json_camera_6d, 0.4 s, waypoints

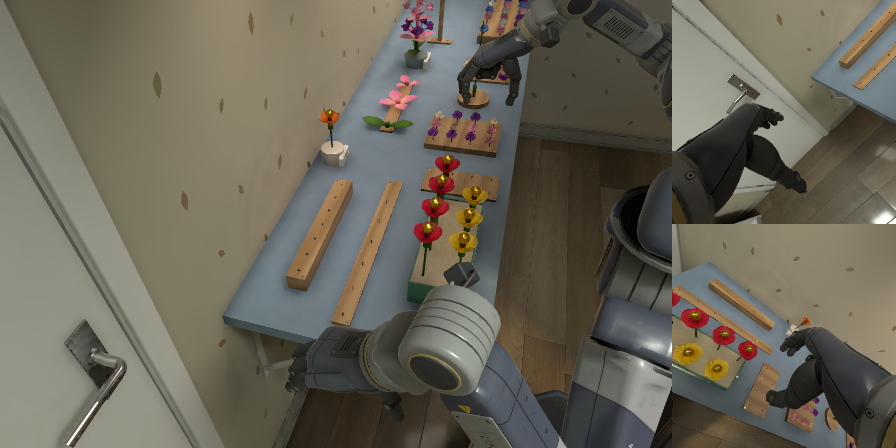R 308 -256 1044, 7 72 69, -95 -17 27, 67, tips 15 5 124, 24 88 125, 7 88 125, -10 40 66, -21 39 60. L 19 197 619, 7 73 68, 84 33 -43, 96, tips 15 12 123, 21 -106 124, 4 -106 125, -13 -107 122, -28 -104 102. Base. Camera 872, -6 -73 -69
{"right": {"position": [0.308, -0.256, 1.044], "rotation": [-0.314, 0.668, -0.675, -0.947, -0.170, 0.273], "gripper": 0.067, "thumb": [0.015, 0.005, 0.124], "index": [0.024, 0.088, 0.125], "middle": [0.007, 0.088, 0.125], "ring": [-0.010, 0.040, 0.066], "little": [-0.021, 0.039, 0.060]}, "left": {"position": [0.019, 0.197, 0.619], "rotation": [0.543, -0.601, 0.586, 0.837, 0.333, -0.434], "gripper": 0.096, "thumb": [0.015, 0.012, 0.123], "index": [0.021, -0.106, 0.124], "middle": [0.004, -0.106, 0.125], "ring": [-0.013, -0.107, 0.122], "little": [-0.028, -0.104, 0.102]}, "base": [0.000, 0.000, 0.000]}

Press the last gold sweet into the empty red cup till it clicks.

{"done": true}
